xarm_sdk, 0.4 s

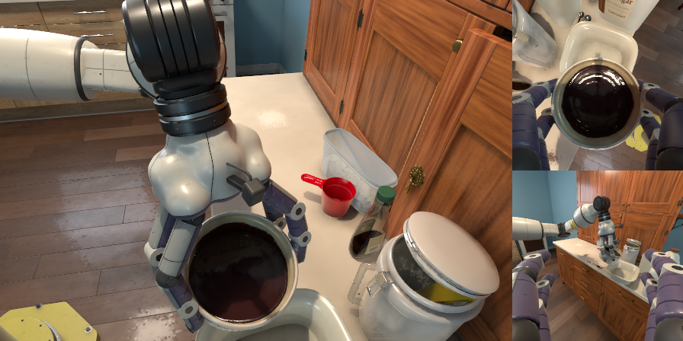R 654 -117 337, 18 98 -11, 98 -17 11, 202, tips 29 -117 235, 29 116 235, -29 116 235, -29 -116 235. L 845 297 180, 29 -14 -94, -45 -89 0, 152, tips 30 89 234, 29 -89 235, -29 -87 235, -29 85 235. Camera 993 70 631, -34 65 -67, 88 47 1
right.set_servo_cartesian([654.4, -117.0, 337.2, 136.5, -81.1, 123.5])
right.set_gripper_position(850)
right.move_thumb(29.5, -116.6, 234.6)
right.move_index(29.5, 116.4, 234.7)
right.move_middle(-29.5, 116.4, 234.7)
right.move_ring(-29.5, -116.4, 234.7)
left.set_servo_cartesian([845.0, 297.0, 180.4, -179.8, -19.1, -26.8])
left.set_gripper_position(642)
left.move_thumb(29.8, 88.7, 234.1)
left.move_index(29.5, -89.4, 234.7)
left.move_middle(-29.5, -86.7, 235.1)
left.move_ring(-29.5, 85.4, 235.0)

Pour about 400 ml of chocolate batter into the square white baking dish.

right.set_servo_cartesian([653.8, -117.0, 337.7, 136.3, -81.1, 123.7])
left.set_servo_cartesian([843.5, 297.5, 185.7, -179.9, -19.4, -26.8])
left.set_gripper_position(580)
left.move_thumb(29.6, 53.2, 233.5)
left.move_index(29.5, -36.3, 231.0)
left.move_middle(-29.5, -34.5, 230.3)
left.move_ring(-29.5, 35.6, 230.2)
